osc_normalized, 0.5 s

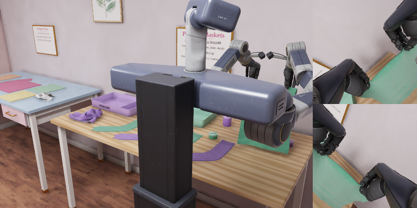R 745 -66 379, 12 5 -99, 96 23 13, 0, tips 15 33 124, 21 48 125, 4 47 126, -12 47 122, -28 49 109. L 736 95 376, 13 -3 -99, -99 11 -13, 0, tips 14 -34 124, 19 -48 125, 3 -47 124, -12 -47 122, -27 -49 109. Base. Camera -668 -458 751, 71 62 -32, 65 -76 -2

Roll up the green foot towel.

[0.000, 0.000, 0.000, 0.000, 0.000, 0.000, 1.00, 0.000, 0.000, 0.000, 0.000, 0.000, 0.000, 0.000, 0.000, 0.000, 0.000, 0.000, 0.000, 0.000, 0.000, 0.000, 0.000, 0.000, 0.000, 0.000, 0.000, 0.000, 1.00, 0.000, 0.000, 0.000, 0.000, 0.000, 0.000, 0.000, 0.000, 0.000, 0.000, 0.000, 0.000, 0.000, 0.000, 0.000, 0.000, 0.000, 0.000]
